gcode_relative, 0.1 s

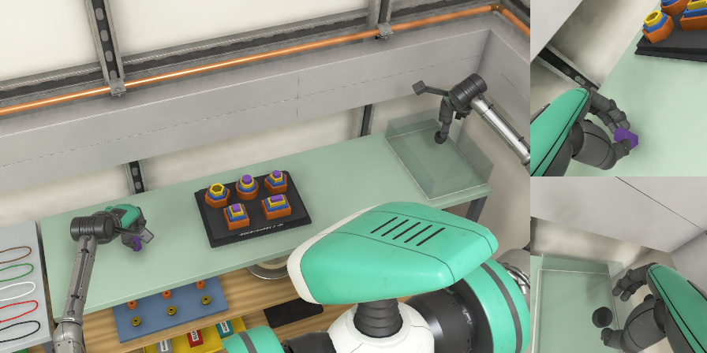R 609 -484 946, 0 0 -100, 81 -58 0, 46, tips 15 17 125, 23 77 125, 6 78 125, -10 40 66, -21 39 59. L 603 321 857, 7 -5 -100, -84 53 -9, 12, tips 16 -33 124, 25 -58 125, 5 -62 125, -9 -40 61, -21 -40 55. Base. Camera -303 346 1975, 64 -24 -73, -36 -93 0

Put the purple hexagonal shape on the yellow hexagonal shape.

T1 G91 G1 X0.0 Y0.0 Z0.0 A0.0 B0.0 C0.0 S45.6
T2 G91 G1 X1.9 Y-7.6 Z4.1 A0.0 B0.0 C0.5 S0.0
T2 M100 (thumb) 0.0 1.8 1.1
T2 M100 (middle) 0.2 -1.0 0.1
T2 M100 (ring) 0.0 0.0 -1.0
T2 M100 (little) -0.5 0.2 -1.5
